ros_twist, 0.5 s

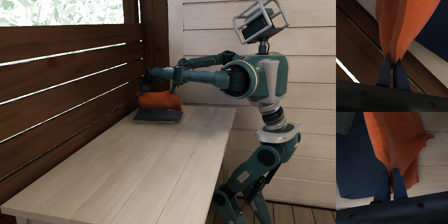R 625 -4 962, 46 5 -89, 54 -81 23, 7. L 784 122 959, 65 -13 -75, -48 70 -54, 7. Base. Camera -568 1464 1395, 62 -73 -29, -77 -64 -3

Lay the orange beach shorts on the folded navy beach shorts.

right_twist: {linear: {x: -0.028, y: 0.050, z: -0.059}, angular: {x: -0.24, y: -0.11, z: -0.01}}
right_gripper: {position: 0.007}
left_twist: {linear: {x: -0.028, y: 0.046, z: -0.061}, angular: {x: -0.08, y: -0.04, z: -0.01}}
left_gripper: {position: 0.004}
cmd_vel: {linear: {x: 0.000, y: 0.000}, angular: {z: 0.000}}
